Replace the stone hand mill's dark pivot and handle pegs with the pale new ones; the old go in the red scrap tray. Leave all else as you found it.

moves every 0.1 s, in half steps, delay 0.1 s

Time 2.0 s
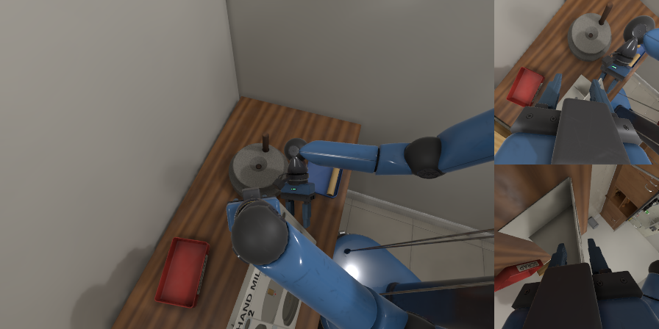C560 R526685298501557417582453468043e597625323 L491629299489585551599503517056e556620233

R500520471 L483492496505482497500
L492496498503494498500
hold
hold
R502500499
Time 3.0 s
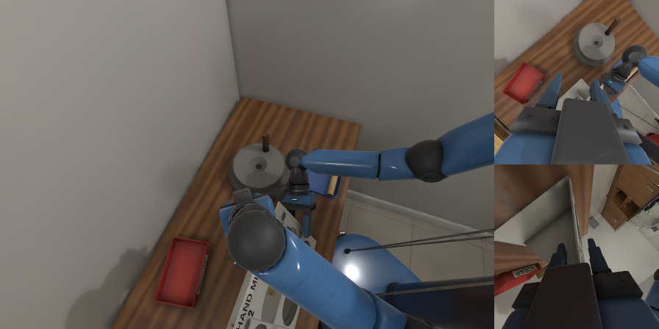C560 R526688293500557418582453468043e598625321 L488627298485584553596500527056e556620233

R502498499
hold
R500500500500500500460
R500500500500500500460
R500500500500500500460
hold
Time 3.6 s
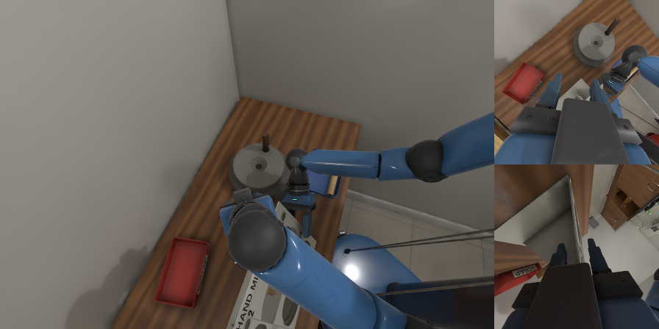C560 R526688293500557418582453468042e598625320 L488627298485584553596500527056e556620233

R500498500500500500464
hold
hold
hold
hold
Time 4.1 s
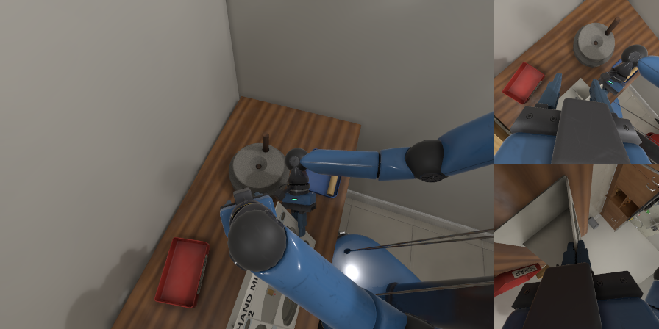C560 R527688293501556417582452468007e598625321 L488627298485584553596500527056e556620233

hold
hold
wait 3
R502500484501494502500
R505500468501486502500
R510500456501480502500
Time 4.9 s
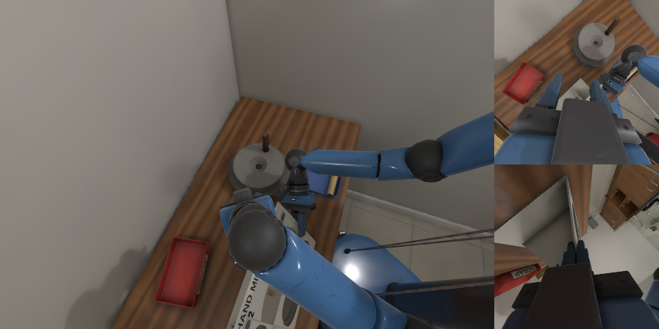C560 R527688291502556417582452469007e597625320 L488627298485584553596500527056e556620233

R511500450501478502500
R505500452501484502500
R496500457501488502500
R491500453500490500500
R490500447500490500500
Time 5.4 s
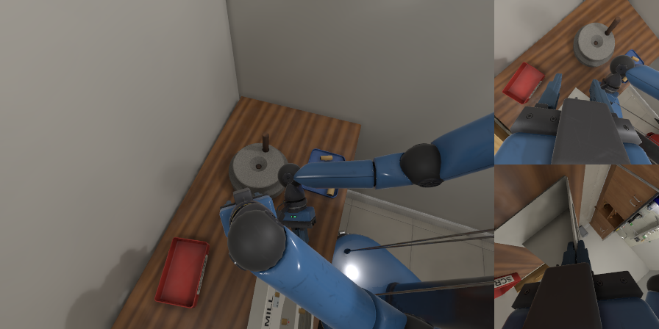C560 R528688279515556419586452483007e592623316 L488627298485584553596500527056e556620233

R488500448499492503500
R487500454499496503500
R484500453499498503500
R481500448
R482500454
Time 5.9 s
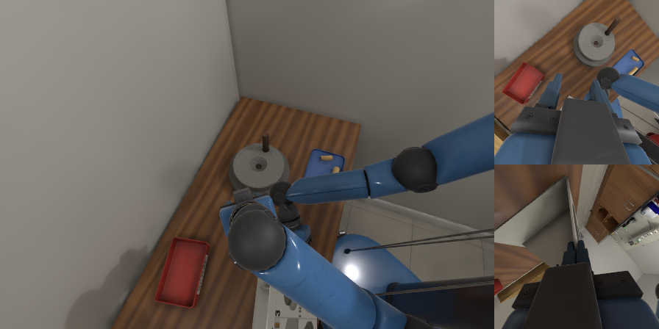C560 R524688265521556420587452489007e584619311 L488627298485584553596500527056e556620233

R485500467
R491500482499500503500
hold
hold
R500500500499500503535
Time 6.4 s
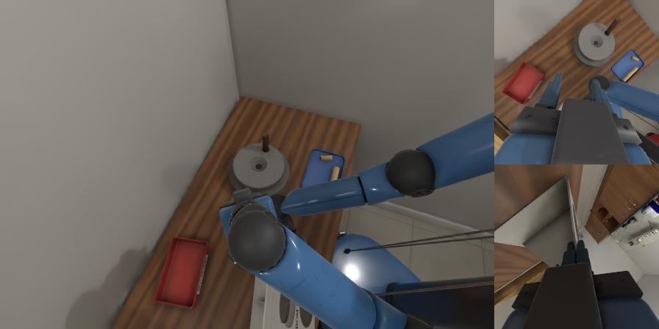C560 R522688258521556420587452489007e579616308 L488627298485584553596500527056e556620233

hold
hold
hold
hold
hold
R500498500
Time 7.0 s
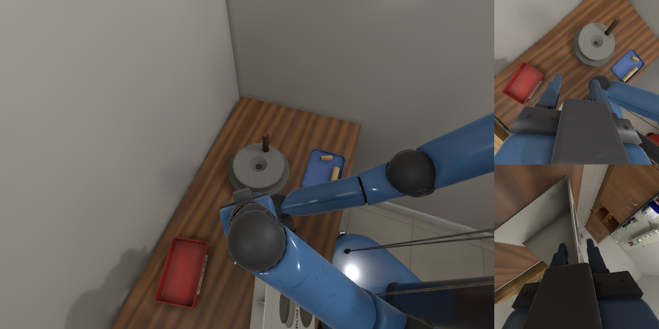C560 R522688258521556420587453489042e579616308 L488627298485584553596500527056e556620233

hold
hold
hold
R495488518
R491474537
R490468547
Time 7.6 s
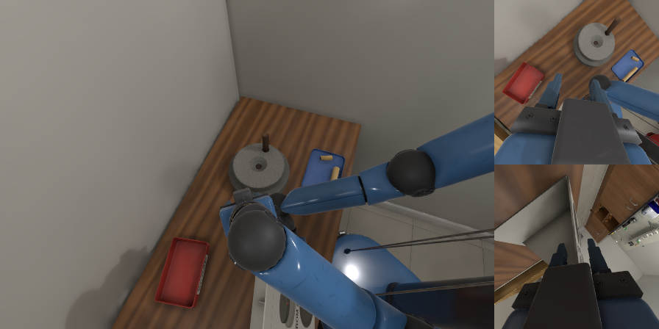C560 R521687259521556420588453489042e580616309 L488627298485584553596500527056e556620233

R490468547501500502500
R491472541501494513500
R490482535504484528500
R486494538512476552500
R479500549520470571500
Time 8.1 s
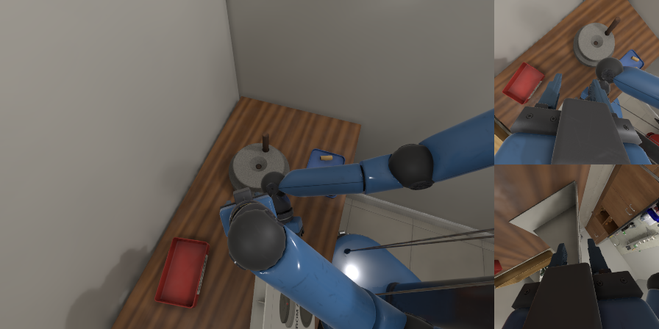C560 R518679271518560422593463493042e583618313 L488627298485584553596500527056e556620233

R464494569525470579500
R449484587529472581500
R442472602534472578500
R439462608539472575500
R443456603544468572500
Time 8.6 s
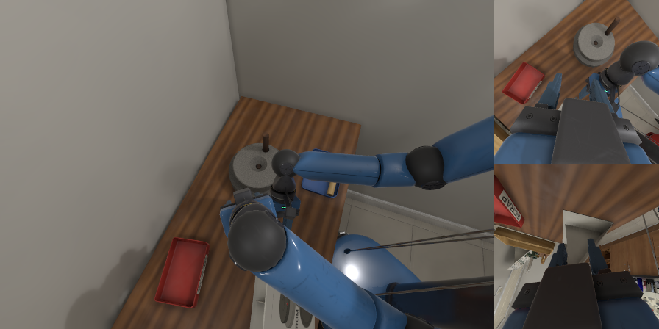C560 R507676292485579441592533521042e594624316 L488627298485584553596500527056e556620233

R452452595550464570500
R458446587556462564500
R465440582563460557500
R468432583569460551500
R471424583571460544500
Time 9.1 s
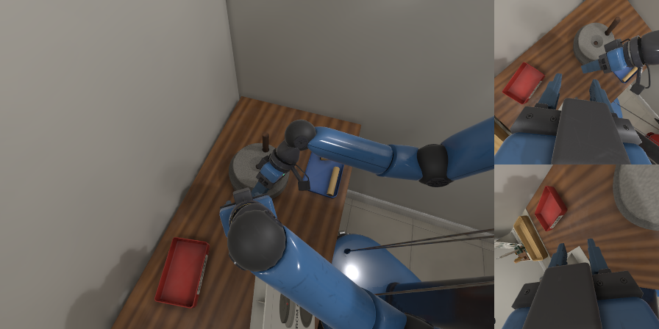C560 R493661318448580469543555571042e601627318 L488627298485584553596500527056e556620233

R474420581569460534500
R476420577566464524500
R484436563551474517500
R488456541535482510500
R496478519518492505500
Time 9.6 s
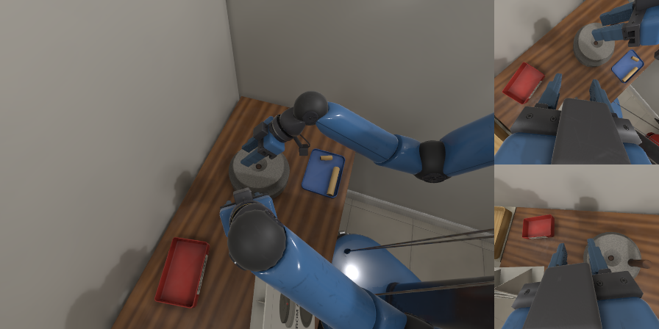C560 R487641340431572495501508600042e599626321 L488627298485584553596500527056e556620233

R500492504506498501500
hold
hold
B500499499
B501493495
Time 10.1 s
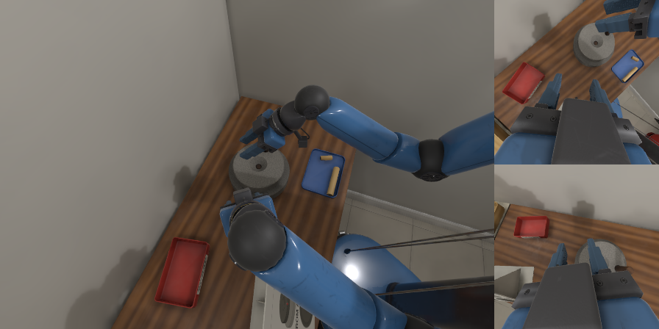C560 R486638342429571498497500600042e599626321 L488627298485584553596500527056e556620233

B501480487
B502467478
R506502516 B503457471
B503450466
R504502512 B502448465
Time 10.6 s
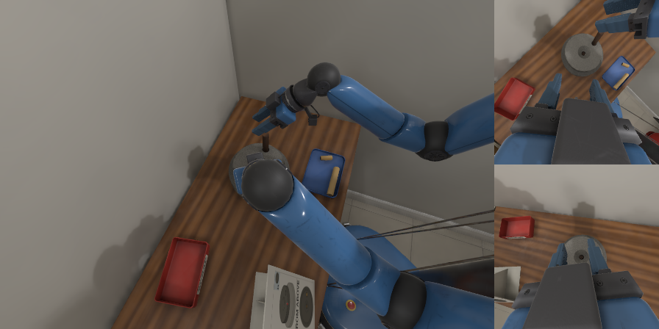C560 R497638368430571504505499600042e607626336 L496627324489583554598500520056e558620250

B502451467
B502459472
B502469478
B501482487
hold
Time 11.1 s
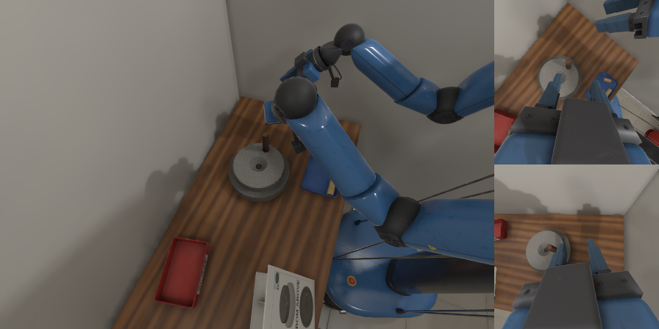C560 R519638405430571511516500599042e624626362 L513627362495584554600500509056e566620282

hold
hold
L499500496500500500500
hold
hold
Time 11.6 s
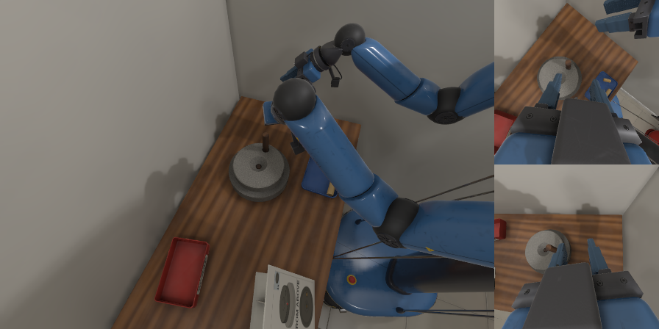C560 R518638404430571511516500599042e625626363 L512627360495584555600500509056e567620284

hold
L500498500
hold
hold
L500502500
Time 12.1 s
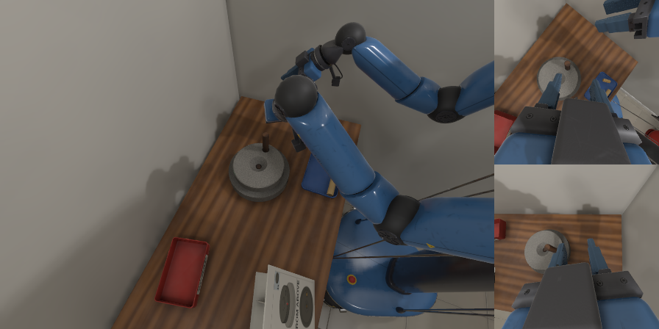C560 R519638405430571511516500599042e625626363 L513627361495584554600500509056e567620284

R501508501e500510500 L501508501e500510500
R501522501e500522500 L501520501e500522500
R501534501e500534500 L501532501e500534500
R500542500e501540499 L500542500e501540499
R499550499e504542499 L499552499e504544496
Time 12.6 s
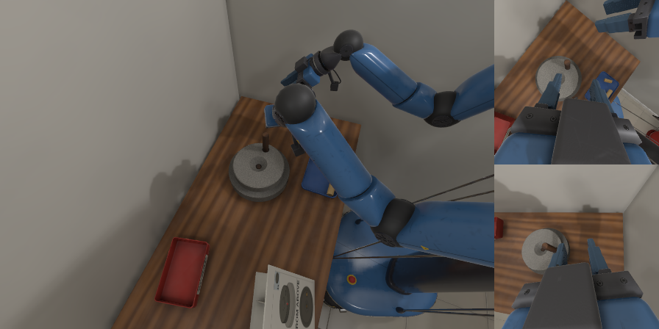C560 R519644405430571511516500599042e625630363 L513633361495584554600500509056e567624284

R499546499e501540499 L499546499e503542497
R501542499e501540499 L501540499e501540499
R503536500e500540500 L501536499e500540500
R501536501e500540500 L500538500e499540501
R500538500e500540500 L500538500e499540501
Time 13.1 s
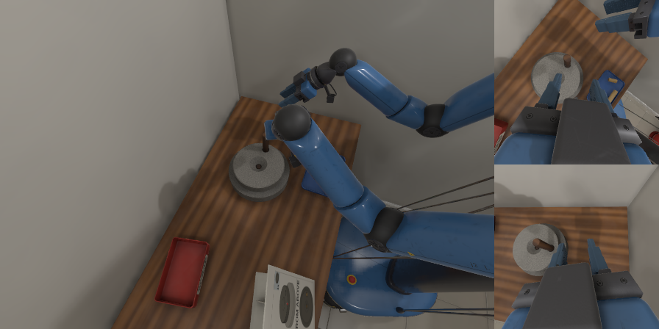C560 R519656405430571511516500599042e626641363 L513645361495584554600500509056e567636284

R500540500e500540500 L500540500e500540500
R500540500e500540500 L500540500e500540500
R500538500e500540500 L500538500e500540500
R500540500e500540500 L500538500e500540500
R500540500e500540500 L500538500e500540500
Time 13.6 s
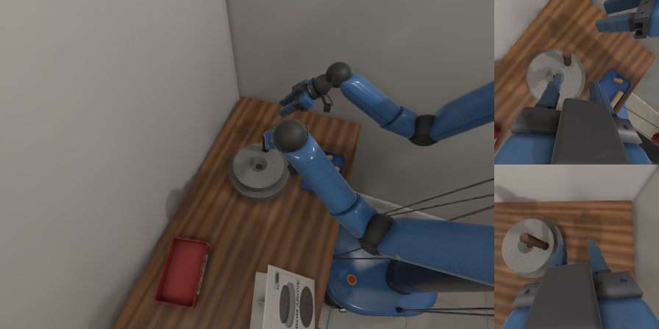C560 R519668405430571511516500599042e626653363 L513657361495584554600500509056e567647284

R500538500e500540500 L501538499e500540500
R501538499e500540500 L501538499e500540500
R501534499e499540501 L500534500e499538501
R500524500e496538501 L500526500e496536504
R500512500e496522501 L501514501e497522503
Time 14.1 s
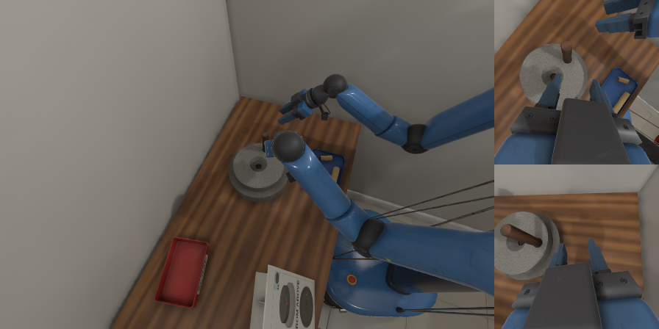C560 R519678405430571511516500599042e626664363 L513667361495584554600500509056e567658284

hold
hold
hold
hold
hold
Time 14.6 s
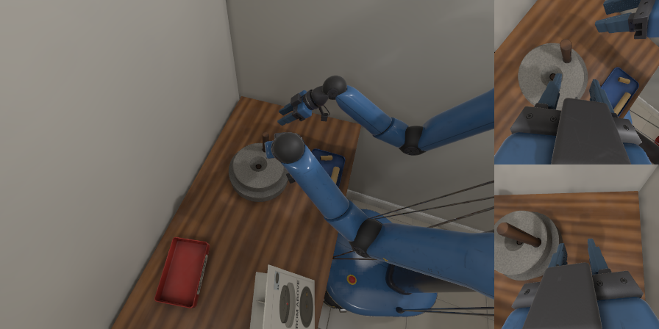C560 R519679405430571511516500599042e625667363 L513668361495584554600500509056e567661284

L488512511500488500500
L477522525501476499500
L471526536503470500500
L472526540503472503500
L478520543501482501500
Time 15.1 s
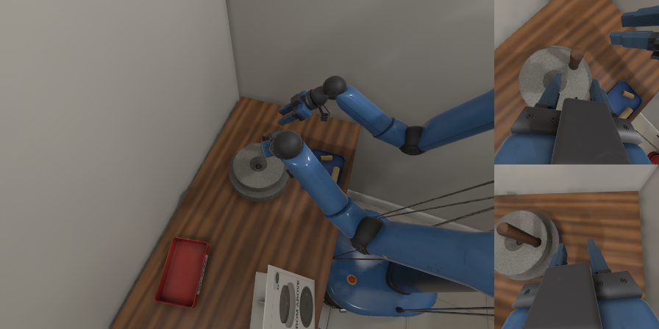C560 R519679405430571511516500599042e625667363 L508673367486583554596500526056e567660286

R500500500 L483514543
L486510541
L489508532
L494504520
hold
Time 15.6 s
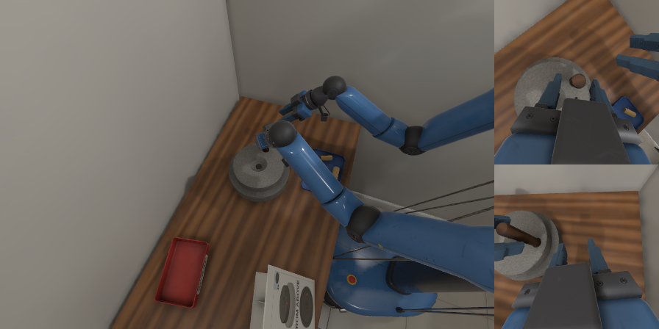C560 R519679405430571511516500599042e625667363 L503677378483583553595500531056e565656292

hold
hold
hold
hold
L499500501
hold
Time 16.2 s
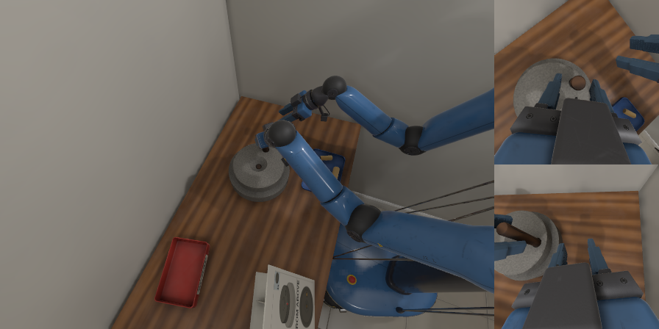C560 R519679405430571511516500599042e625667363 L503677378483583553595500531056e565656292

L500500500
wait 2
L500500500500500500460
L500500500500500500460
L500498500500500500460
hold
L500500500500500500460
L500500500500500500465
